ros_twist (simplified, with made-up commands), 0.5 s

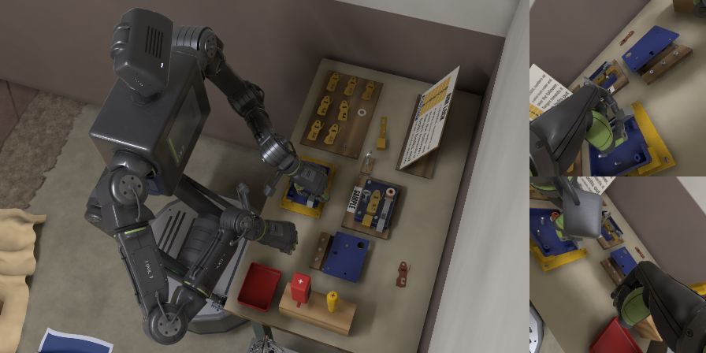R 375 -106 91, 0 -1 -100, 91 41 -1, 0, tips 21 44 80, 18 47 124, 6 44 74, -10 40 66, -22 39 60. L 405 71 42, 1 6 -100, -100 2 -1, 5, tips 19 -33 106, 20 -60 108, 7 -45 63, -10 -43 56, -22 -42 51. Base. Camera 669 -725 1755, -22 42 -88, 94 33 -7

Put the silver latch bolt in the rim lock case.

right_twist: {linear: {x: 0.000, y: 0.000, z: 0.000}, angular: {x: 0.00, y: 0.00, z: 0.00}}
right_gripper: {position: 0.000}
right_thumb: {thumb_x: 0.000, thumb_y: 0.000, thumb_z: 0.000}
right_index: {index_x: 0.000, index_y: 0.000, index_z: 0.000}
right_middle: {middle_x: 0.000, middle_y: 0.000, middle_z: 0.000}
right_ring: {ring_x: 0.000, ring_y: 0.000, ring_z: 0.000}
right_little: {little_x: 0.000, little_y: 0.000, little_z: 0.000}
left_twist: {linear: {x: 0.000, y: 0.004, z: -0.012}, angular: {x: 0.00, y: 0.00, z: 0.00}}
left_gripper: {position: 0.000}
left_thumb: {thumb_x: 0.000, thumb_y: 0.000, thumb_z: 0.000}
left_index: {index_x: 0.000, index_y: 0.000, index_z: 0.000}
left_middle: {middle_x: 0.000, middle_y: 0.000, middle_z: 0.000}
left_ring: {ring_x: 0.000, ring_y: 0.000, ring_z: 0.000}
left_little: {little_x: 0.000, little_y: 0.000, little_z: 0.000}
cmd_vel: {linear: {x: 0.000, y: 0.000}, angular: {z: 0.000}}
